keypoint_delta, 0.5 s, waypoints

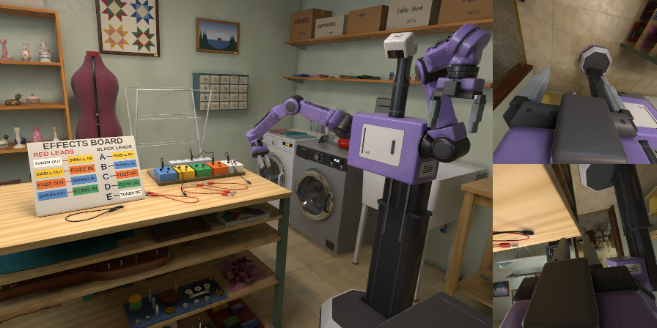R 124 481 1759, 33 67 -66, 89 0 45, 30. L 554 110 869, 0 100 0, -51 0 86, 94. Base. Camera 1413, 1 26 97, 100 -3 0

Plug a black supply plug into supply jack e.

R500499499500502502500502502 L500500500500500499500500500 B557500500
